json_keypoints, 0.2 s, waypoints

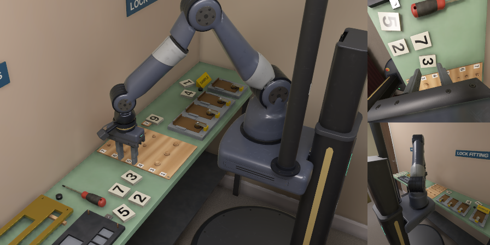R 406 316 87, -1 -1 -100, 100 0 -1, 41. Base. Camera -260 1253 1008, 37 -74 -57, -89 -46 2
{"arm": {"points": [406.8, 317.7, 206.9, 375.2, 316.3, 87.2, 436.1, 316.2, 86.6]}, "base": [0.0, 0.0, 0.000]}

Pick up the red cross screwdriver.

{"arm": {"points": [413.4, 364.1, 206.4, 384.7, 351.5, 86.6, 440.9, 375.1, 86.2]}}
